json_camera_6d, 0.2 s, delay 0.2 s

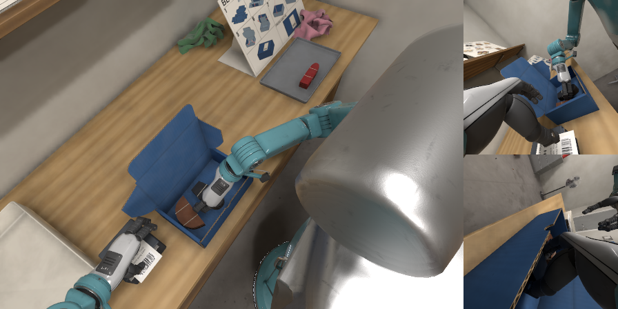R -69 125 809, -31 21 93, -58 73 -36, 63, tips 15 8 124, 21 85 125, 5 88 125. L -196 210 615, 16 17 97, -23 97 -13, 73, tips 15 -3 124, 21 -91 125, 4 -91 125. Base. Camera 1628, -8 -49 -87
{"right": {"position": [-0.069, 0.125, 0.809], "rotation": [0.755, 0.646, 0.112, -0.576, 0.734, -0.359], "gripper": 0.063, "thumb": [0.015, 0.008, 0.124], "index": [0.021, 0.085, 0.125], "middle": [0.005, 0.088, 0.125]}, "left": {"position": [-0.196, 0.210, 0.615], "rotation": [0.960, 0.200, -0.195, -0.227, 0.965, -0.127], "gripper": 0.073, "thumb": [0.015, -0.003, 0.124], "index": [0.021, -0.091, 0.125], "middle": [0.004, -0.091, 0.125]}, "base": [0.000, 0.000, 0.000]}

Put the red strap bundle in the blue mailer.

{"right": {"position": [-0.069, 0.112, 0.779], "rotation": [0.755, 0.646, 0.112, -0.576, 0.735, -0.359], "gripper": 0.052, "thumb": [0.015, 0.014, 0.124], "index": [0.021, 0.079, 0.125], "middle": [0.004, 0.082, 0.125]}, "left": {"position": [-0.196, 0.210, 0.615], "rotation": [0.960, 0.200, -0.195, -0.227, 0.965, -0.128], "gripper": 0.073, "thumb": [0.015, -0.003, 0.124], "index": [0.021, -0.090, 0.125], "middle": [0.004, -0.091, 0.125]}, "base": [0.000, 0.000, 0.000]}
